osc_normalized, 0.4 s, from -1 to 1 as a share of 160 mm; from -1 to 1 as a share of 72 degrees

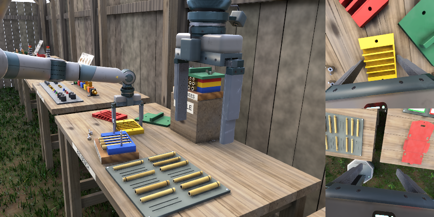R 482 -361 322, 0 0 -100, 0 -100 0, 128. L 708 506 5, 0 0 -100, 99 -11 0, 128. Base. Camera 159 -754 495, 49 82 -28, 86 -51 2

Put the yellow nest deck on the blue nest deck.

[0.000, 0.000, 0.000, 0.000, 0.000, 0.000, -1.00, 0.001, -0.001, 0.005, 0.000, 0.000, 0.000, -0.53, 0.000, 0.000, 0.000]
